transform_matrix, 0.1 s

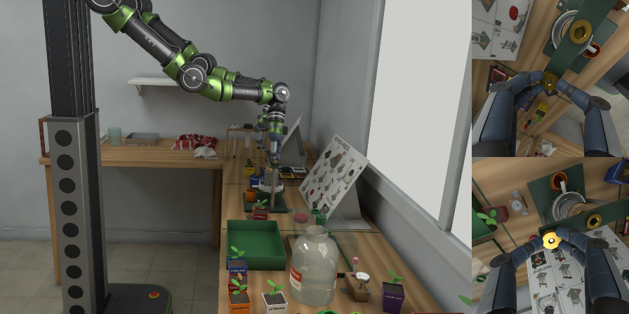R 667 -88 1022, 4 14 -99, 20 97 14, 19, tips 0 -18 144, 12 16 146, -12 19 146. L 664 70 1023, 14 6 -99, -90 -41 -15, 18, tips 0 18 143, 12 -19 146, -12 -17 145. Base. Camera 490 -1621 1451, 2 96 -27, 100 -1 3
right matrix: -0.978 0.205 0.037 0.667 0.208 0.968 0.139 -0.088 -0.007 0.144 -0.990 1.022; gripper: 0.019; thumb: 0.000 -0.018 0.144; index: 0.012 0.016 0.146; middle: -0.012 0.019 0.146
left matrix: 0.415 -0.899 0.140 0.664 -0.910 -0.411 0.056 0.070 0.007 -0.150 -0.989 1.023; gripper: 0.018; thumb: 0.000 0.018 0.143; index: 0.012 -0.019 0.146; middle: -0.012 -0.017 0.145
base: 0.000 0.000 0.000

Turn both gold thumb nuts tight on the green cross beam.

right matrix: -0.649 0.752 0.113 0.667 0.760 0.644 0.087 -0.088 -0.007 0.143 -0.990 1.022; gripper: 0.004; thumb: 0.000 0.005 0.132; index: 0.012 -0.004 0.137; middle: -0.012 -0.002 0.138
left matrix: -0.224 -0.965 0.136 0.666 -0.975 0.222 -0.034 0.070 0.003 -0.140 -0.990 1.021; gripper: 0.004; thumb: 0.000 -0.009 0.130; index: 0.012 0.006 0.135; middle: -0.012 0.005 0.136
